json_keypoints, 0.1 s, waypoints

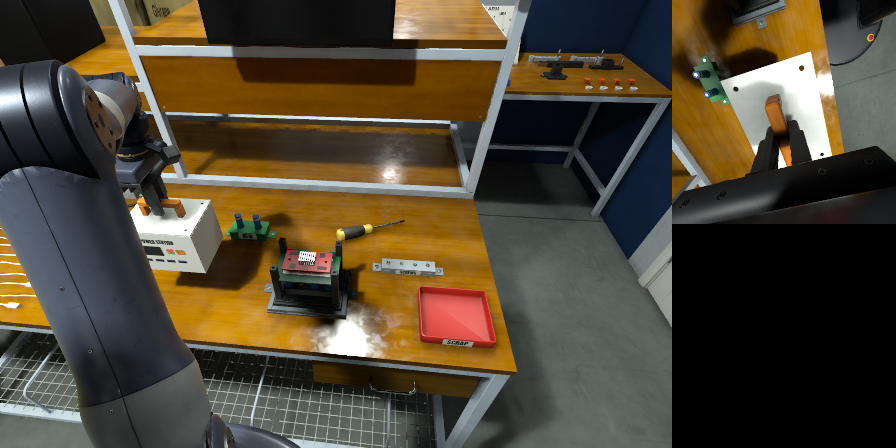R 500 246 247, -2 0 -100, -100 -1 2, 16. Base. Camera -9 -187 710, 72 11 -68, 13 -99 -3
{"arm": {"points": [501.8, 245.6, 367.1, 517.7, 246.0, 246.9, 481.9, 245.7, 247.4]}, "base": [0.0, 0.0, 0.000]}

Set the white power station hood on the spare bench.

{"arm": {"points": [499.6, 334.3, 327.1, 508.4, 336.6, 207.0, 488.4, 336.2, 207.2]}, "base": [0.5, -0.4, 0.000]}
